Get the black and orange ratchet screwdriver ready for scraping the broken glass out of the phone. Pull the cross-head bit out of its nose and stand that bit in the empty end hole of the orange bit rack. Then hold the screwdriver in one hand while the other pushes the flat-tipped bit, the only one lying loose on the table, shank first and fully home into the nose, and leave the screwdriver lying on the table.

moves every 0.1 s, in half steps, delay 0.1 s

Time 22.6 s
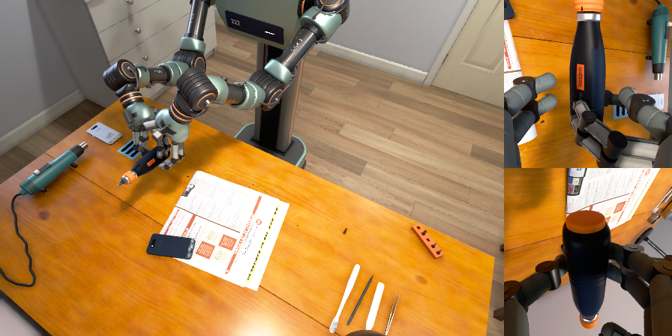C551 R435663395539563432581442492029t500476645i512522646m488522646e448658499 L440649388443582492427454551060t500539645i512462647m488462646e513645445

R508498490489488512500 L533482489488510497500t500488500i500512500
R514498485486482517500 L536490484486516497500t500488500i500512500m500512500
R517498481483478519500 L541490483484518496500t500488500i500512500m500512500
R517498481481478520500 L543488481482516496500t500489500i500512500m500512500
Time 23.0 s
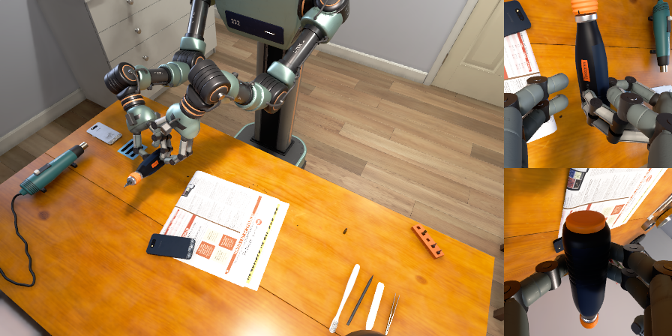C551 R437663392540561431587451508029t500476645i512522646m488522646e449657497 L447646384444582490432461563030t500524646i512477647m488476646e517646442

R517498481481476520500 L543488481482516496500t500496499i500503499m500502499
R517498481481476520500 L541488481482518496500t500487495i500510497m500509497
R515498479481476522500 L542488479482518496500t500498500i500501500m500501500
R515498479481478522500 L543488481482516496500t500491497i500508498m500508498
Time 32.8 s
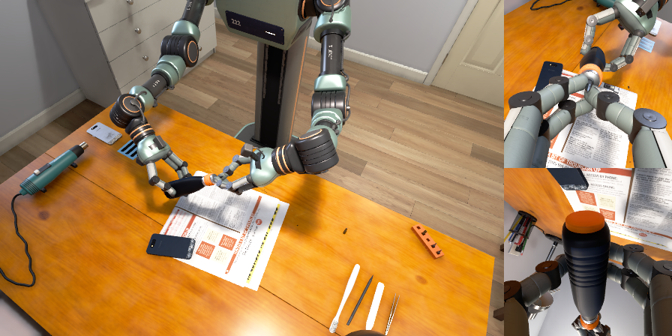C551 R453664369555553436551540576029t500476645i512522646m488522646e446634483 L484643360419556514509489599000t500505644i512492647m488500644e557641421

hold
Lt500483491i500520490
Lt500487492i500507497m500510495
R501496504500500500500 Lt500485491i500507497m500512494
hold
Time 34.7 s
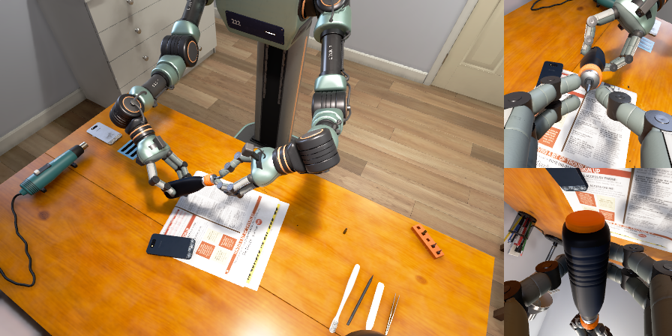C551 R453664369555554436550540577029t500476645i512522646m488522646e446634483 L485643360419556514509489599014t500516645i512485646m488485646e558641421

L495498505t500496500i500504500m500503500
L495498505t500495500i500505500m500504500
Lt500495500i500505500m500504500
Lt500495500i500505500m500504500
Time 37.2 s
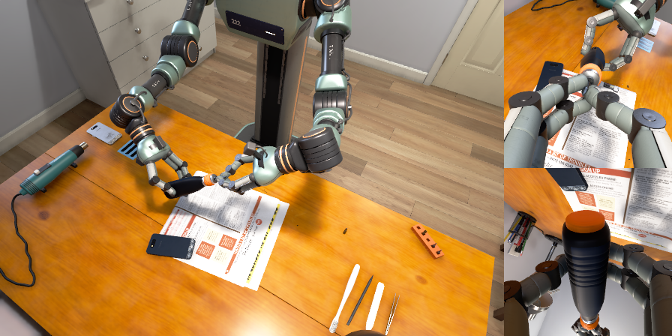C551 R453664369555554436550540577029t500476645i512522646m488522646e446634483 L486641359419556514509489599000t500505645i512491647m488497644e558640420

L513486499
L518482500
L520482500i500516493
L519482498
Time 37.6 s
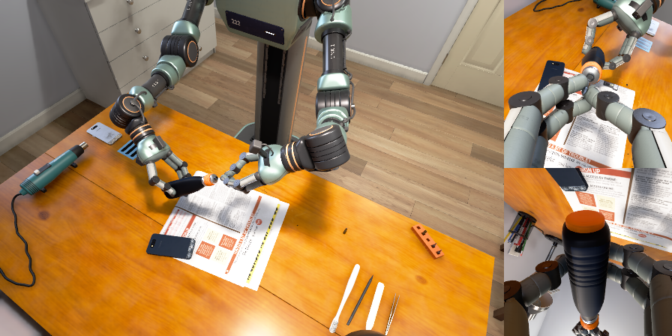C551 R453664369555554436550540577029t500476645i512522646m488522646e446634483 L490638358419556514509489599000t500505645i512492647m488497644e560639419

L515484497
L508490500
L503494503
hold
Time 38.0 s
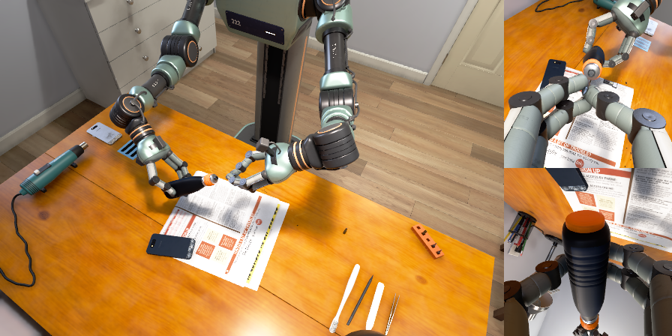C551 R453664369555554436550540577029t500476645i512522646m488522646e446634483 L492637357419556514509489599000t500505645i512492647m488497644e562637418

hold
hold
L513500505501496496500t500490495m500505498
L530506505502490492500
L549512503503484486500
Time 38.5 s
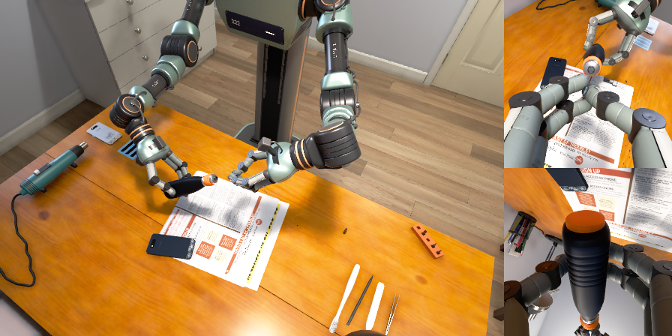C551 R453664369555553436550540577029t500476645i512522646m488522646e446634483 L495637358420559511505488599000t500505645i512492647m488497644e564639419

L559514503506480483500t500490496i500515493m500504498
L569518503507476479500
L573520504507474477500
L575520503507474477500t500490495
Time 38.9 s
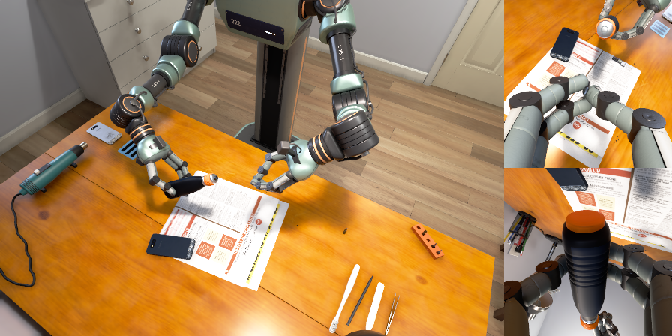C551 R453664369555553436550540577029t500476645i512522646m488522646e446634483 L510642357428570501486484598000t500505645i512492647m488498644e576641421

L577520503507474477500
L575520503507474477500
L575520503507474477500
L575522503507474477500
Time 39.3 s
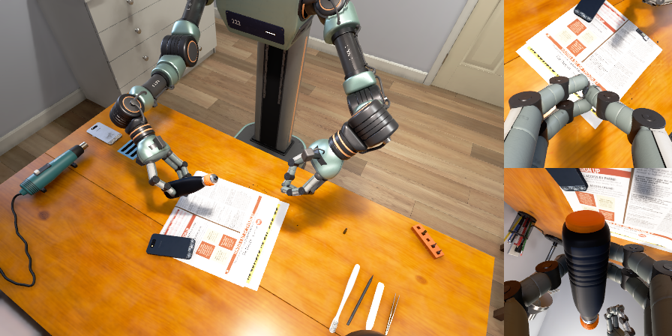C551 R453664369555553436550540577029t500476645i512522646m488522646e446634483 L527647357442581492464483592000t500505645i512492647m488498644e588641424

L575522503508474475500
L575520503508474475500
L575520503507474477500
L573522502505474477500
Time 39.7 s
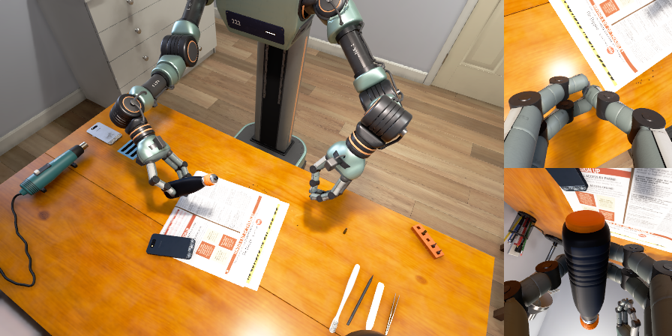C551 R453664369555553436550540577029t500476645i512522646m488522646e445634483 L544653356460591487444487582000t500505645i512492647m488498644e597638427

L574522500505474477500
L576522501507474477500
L576522501507474477500
L573520502507474477500
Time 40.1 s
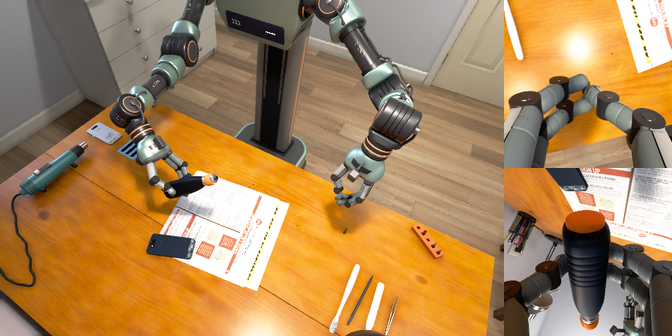C551 R453664369555553436550540577029t500476645i512522646m488522646e445634483 L561659356479597486427494568000t500505645i512492647m488498644e603636430

L573520502508474475500
L573522502508474475500
L576522501505474477500
L576522501505474477500
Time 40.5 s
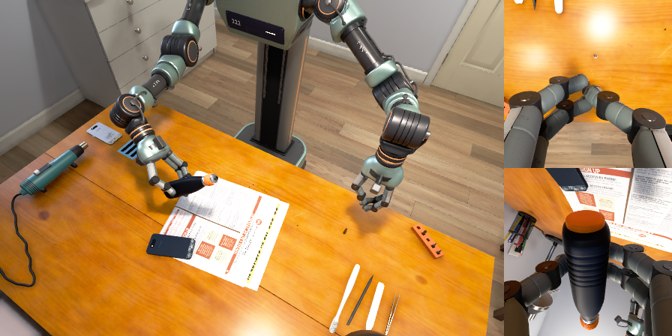C551 R453664369555554436550540577029t500476645i512522646m488522646e445634483 L578664355499599489415505552000t500505645i512492647m488498644e606635431

L576522501508474475500
L573522502507474477500
L574522500507474477500
L576522501506474475500
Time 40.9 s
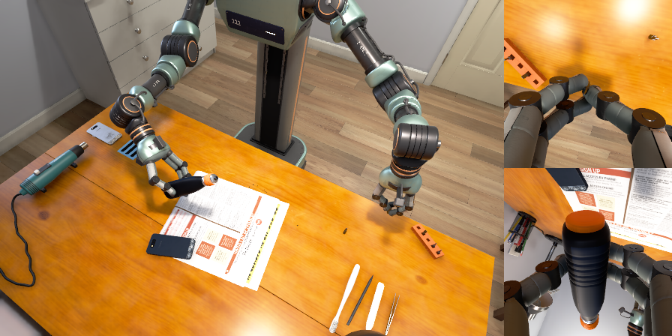C551 R453664369555554436550540577029t500476645i512522646m488522646e445634483 L595669355518598496408518535000t500505645i512492647m488498644e605636430

L576524501506474475500
L574522500505474477500
L574522500507474477500
L564522500505478479500
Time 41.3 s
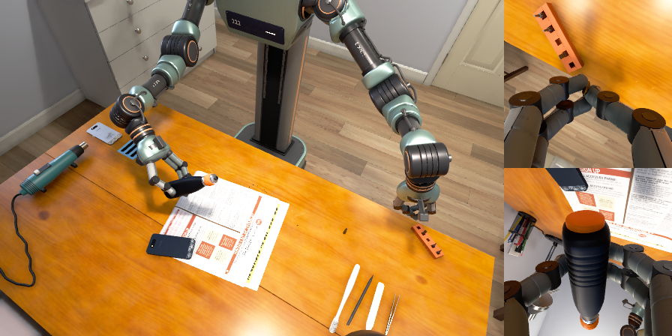C551 R453664369555554436550540577029t500476645i512522646m488522646e445634483 L612675354534594507407533518000t500505645i512492647m488498644e601636428

L547524500504484484500
L526524502502490490500
L507524504
L501516504t500491496
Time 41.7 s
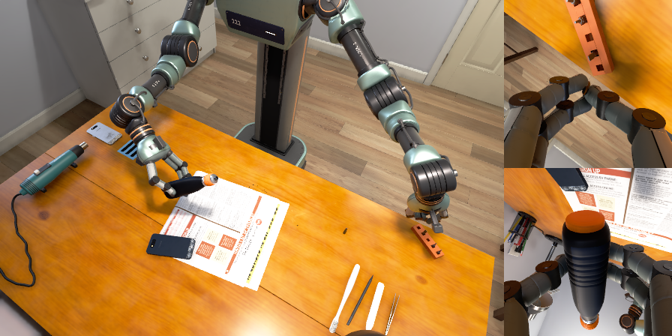C551 R453664369555554436550540577029t500476645i512522646m488522646e445634483 L619681354541591512409540511000t500505645i512492647m488498644e597637426

hold
L499496504498500500500
hold
hold
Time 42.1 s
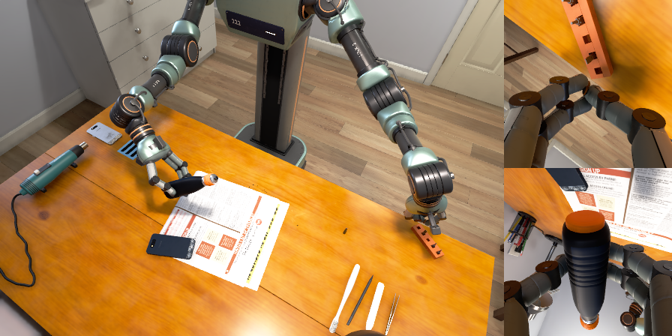C551 R453664369555554436550540577029t500476645i512522646m488522646e445634483 L619682354541590512409540511000t500506645i512492647m488498644e597637427

L500512502503498505500
L502528500505496507500
R499496504 L500532502503496505500
L497524503502498502500
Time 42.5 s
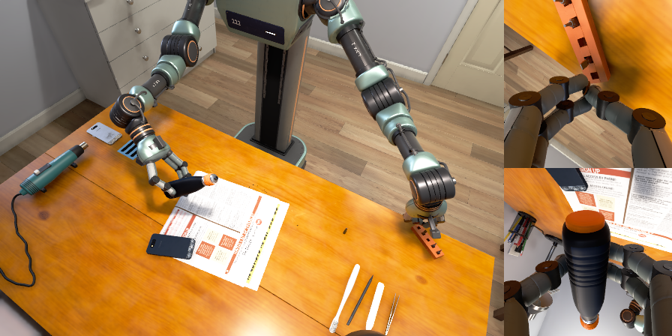C551 R453664369555554436550540577029t500476645i512522646m488522646e445634483 L619687354538591515407536510000t500506645i512492647m488498644e595637425

L499512504
L499504504
L499502504497500503500
L501500504492500506500
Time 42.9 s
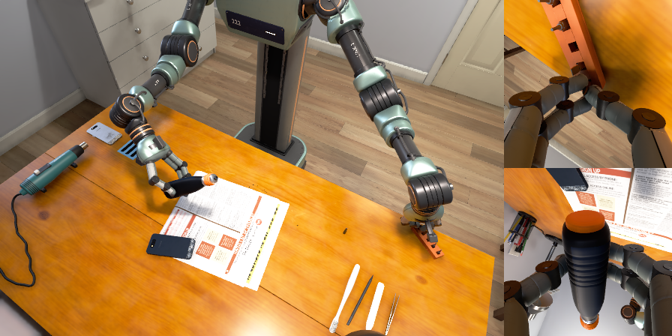C551 R453664369555553436550540577029t500476645i512522646m488522646e445634483 L619690354536592515407535510000t500506645i512492647m488498644e594637425

L503498505487500513500
L505498507483500521500
L506498508482500525500
L506498510480500524500
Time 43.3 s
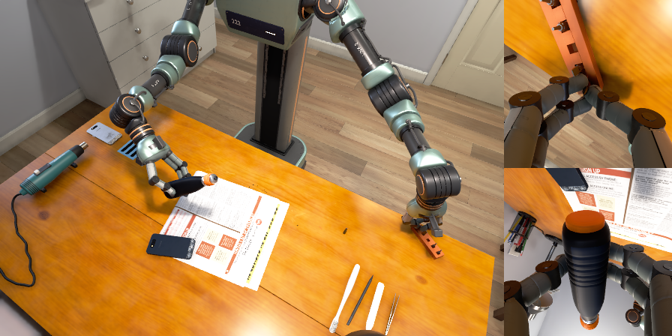C551 R453664369555553436550540577029t500476645i512522646m488522646e445634483 L620690354524597504403523506000t500506645i512492647m488498644e606636432

L506500510480500524500
L506500510483500523500i500516492
L505498507488500516500
hold
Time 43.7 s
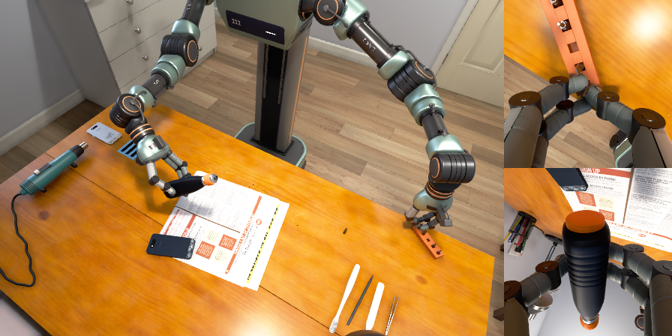C551 R453664369555553436550540577029t500476645i512522646m488522646e445634483 L621690355509599492401509504000t500505645i512492647m488498644e619629439

hold
hold
L499498504t500493497i500512495m500503499
Lt500498499i500504498m500501499
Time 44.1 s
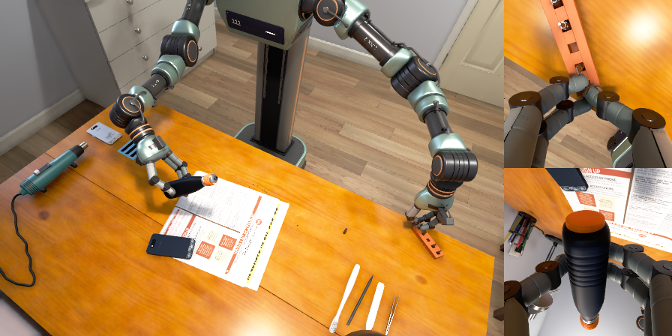C551 R453664369555553436550540577029t500476645i512522646m488522646e445634483 L620690355508599492400509504000t500506645i512492647m488498644e619629439

Lt500501500i500499500m500499500
Lt500502500i500498500m500498500
Lt500504500i500498499m500497500
Lt500505500i500497499m500496500
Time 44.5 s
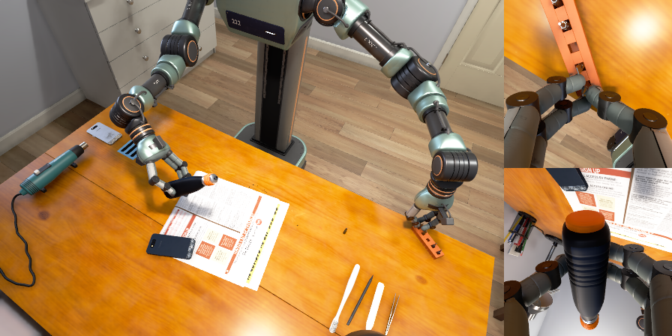C551 R453664369555554436550540577029t500476645i512522646m488522646e445634483 L620690355508599492400509504000t500507645i512489647m488496644e619629439

Lt500508500i500496499m500494501
Lt500509501i500497500m500494502
Lt500508501i500499500m500495502
Lt500506501m500496501
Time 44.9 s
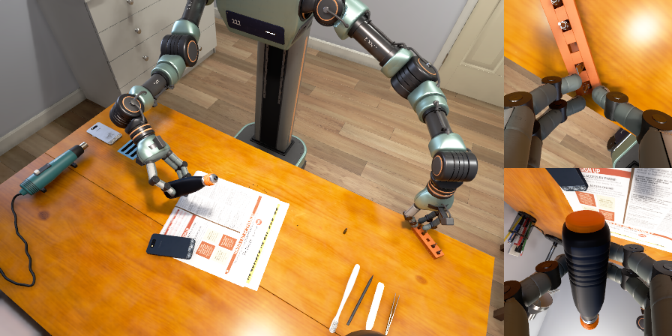C551 R453664369555553436550540577029t500476645i512522646m488522646e445634483 L620690355508599492400509504011t500515645i512486647m488489646e619629439

L499494504i500499500m500496501
L499478504t500499500m500497500
L499460504
L491456504499508496500m500499500
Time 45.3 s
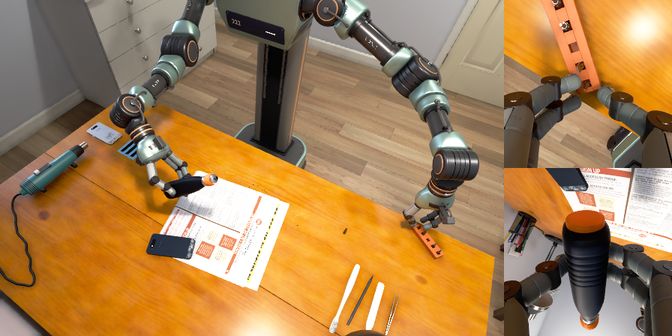C551 R453664369555554436550540577029t500476645i512522646m488522646e445634483 L620687354508599492400509504015t500517645i512485647m488486646e620627439

L479462503499516494500
L467478503500524490500
L457490501501532488500
L452498502501534488500
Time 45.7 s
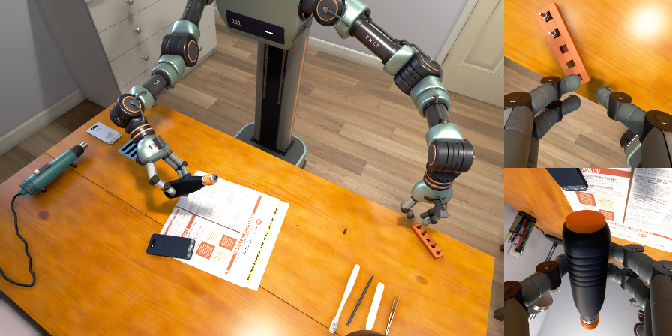C551 R453664369555554436550540577029t500476645i512522646m488522646e445634483 L614682354514598490404516522014t500516645i512485647m488485646e620627439

L452498502499536485500
L454498502499534485500
Rt500528489m500475489 L454498502499534487500
L454498502499534487500
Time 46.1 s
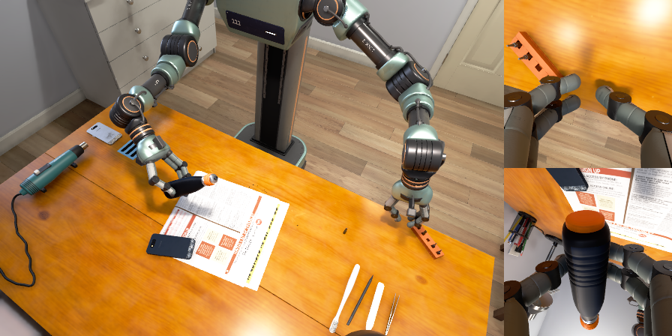C551 R453664369555554436550540577029t500476645i512522646m488522646e445634483 L604682354521597485415525546014t500516645i512485647m488485646e616634438

L454496502499534485500
L456496502501534486500
L454498502501534486500
L454498502499534487500
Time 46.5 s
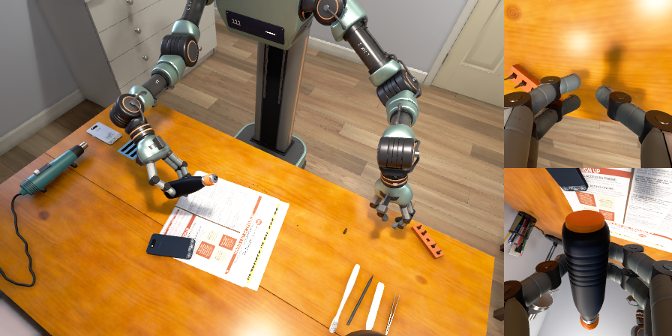C551 R453664369555554436550540577029t500476645i512522646m488521646e445634483 L594682353526594479433534566014t500516645i512485647m488485646e610641438

L454498502499534487500
L456498502499534485500
L454498502499536485500
L455498500499534485500
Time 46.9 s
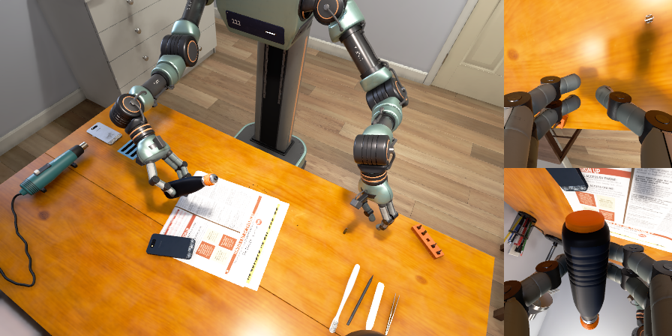C551 R453664369555554436550540577029t500476645i512522646m488521646e445634483 L584682353529591471456540581014t500516645i512485647m488485646e604648438

L455498500499534487500
L454498502501534488500
L456498502501534486500
L461496501499530487500
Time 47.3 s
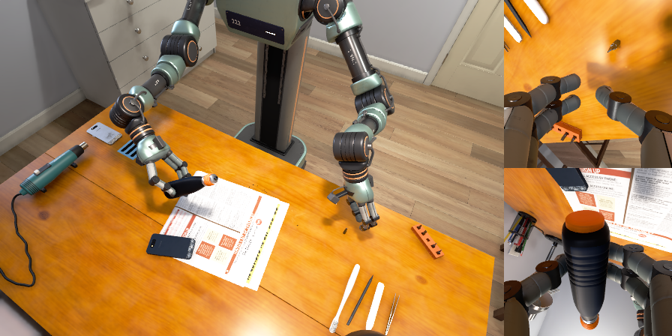C551 R453664369555554436550540577029t500476645i512522646m488521646e445634483 L574682352530588463482543589014t500516645i512485647m488485646e596654439

L465498502498526489500
L477504503500518492500
L487508501501510496500
hold
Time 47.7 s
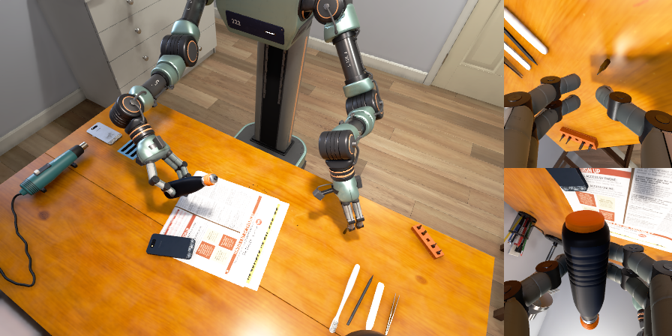C551 R453664369555554436550540577029t500476645i512522646m488521646e445634483 L569683352529586459498543590014t500516645i512485647m488485646e592657440

hold
hold
hold
L501512504498500500500
L501526506
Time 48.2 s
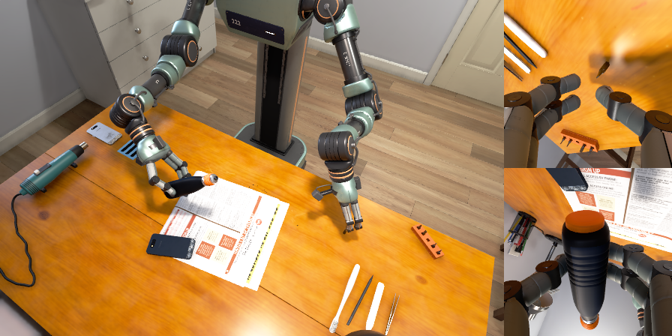C551 R453664369555553436550540577029t500476645i512522646m488521646e445634483 L569685352529586458498544590014t500516645i512485647m488485646e592658441

L501530506
L499526504
L499522504
L500518502
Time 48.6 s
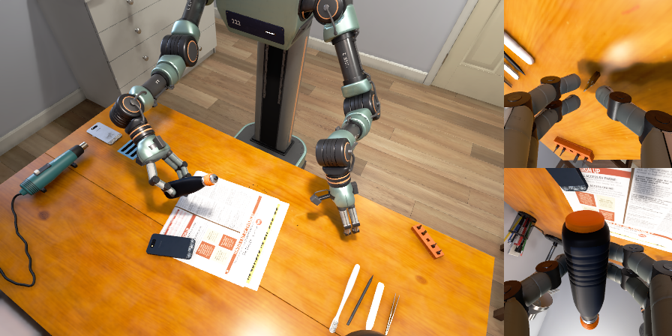C551 R453664369555554436550540577029t500476645i512522646m488521646e445634483 L569691352529586458498544590014t500516645i512485647m488485646e591660443

L500508502
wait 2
L502502500t500502501
Lt500498501i500504500m500504500
L502502500t500497501i500505500m500505500
